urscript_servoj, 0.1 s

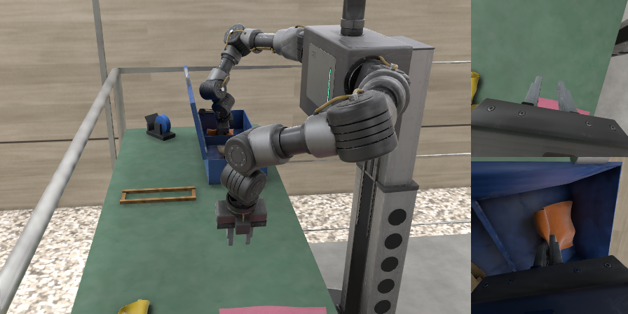R joints 87 64 -132 108 -78 -39 146, 331 -615 40, -4 -60 -80, -3 -80 60, 3. L joints 106 61 -125 115 -53 12 48, 436 343 143, -2 -34 -94, -100 7 0, 30. Torso joints 779. Base. Camera 615 1271 786, -16 -90 -41, -98 18 0
servoj([1.5110, 1.1133, -2.3057, 1.8836, -1.3692, -0.6725, 2.5497]) # right
rq_move(247) # right
servoj([1.8489, 1.0668, -2.1897, 2.0011, -0.9165, 0.2052, 0.8371]) # left
rq_move(185) # left
set_torso([0.779])
set_base([0.000, 0.000, 0.0000])

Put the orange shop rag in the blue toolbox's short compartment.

servoj([1.4921, 1.0803, -2.3084, 1.8791, -1.3887, -0.6723, 2.5933]) # right
rq_move(249) # right
servoj([1.8485, 1.0666, -2.1897, 1.9999, -0.9161, 0.2059, 0.8363]) # left
set_base([0.000, 0.000, 0.0001])
